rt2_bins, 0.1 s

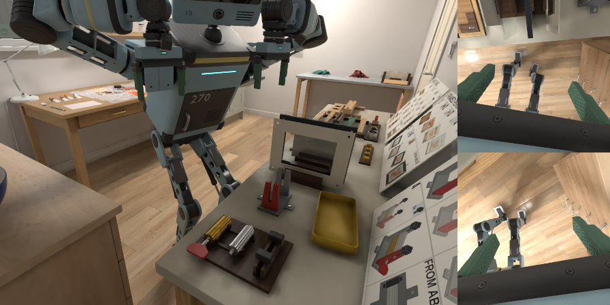R 326 -328 273, 1 0 -100, 0 -100 0, 110. L 430 0 289, 0 0 -100, 0 -100 0, 110. Base. Camera 974 -646 421, -68 60 -42, 65 76 3

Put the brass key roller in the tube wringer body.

0 128 128 128 128 128 128 0 128 128 128 128 128 128 0 148 126 133
